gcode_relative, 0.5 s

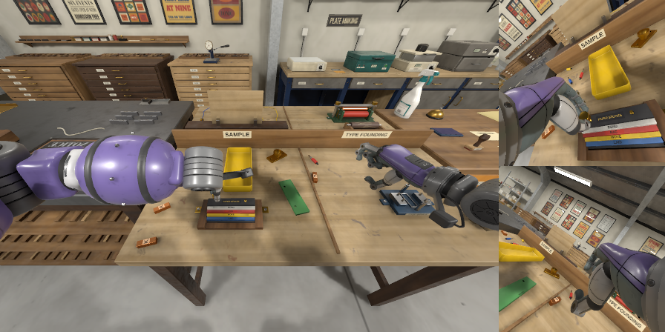R 486 -306 1053, 56 26 -79, 72 33 61, 28, tips 16 17 107, 16 76 108, 6 43 74, -10 40 66. L 469 101 968, 0 0 -100, -94 -33 0, 15, tips 15 -29 124, 23 -59 125, 6 -60 125, -10 -43 56. Base. Head 0 42. Camera 151 0 1365, 74 0 -67, 0 -100 0

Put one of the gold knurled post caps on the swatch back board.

T1 G91 G1 X0.0 Y0.0 Z0.0 A0.0 B0.0 C0.0 S28.1
T2 G91 G1 X0.8 Y2.4 Z-4.9 A-0.1 B-0.1 C0.9 S0.0
